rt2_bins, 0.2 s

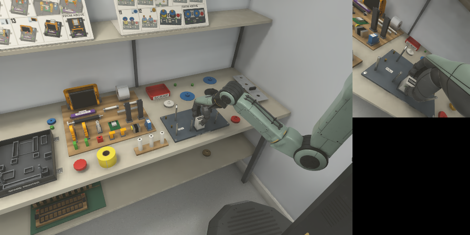R 432 283 68, 0 1 -100, 98 22 0, 21, tips 20 37 148, 32 77 150, 7 77 149, -13 51 67. Base. Camera -263 606 747, 72 -21 -67, -23 -97 6

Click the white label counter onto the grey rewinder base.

0 128 128 130 128 128 128 240 126 112 138 129 136 131 129 136 132 128 128 128 128 128 128
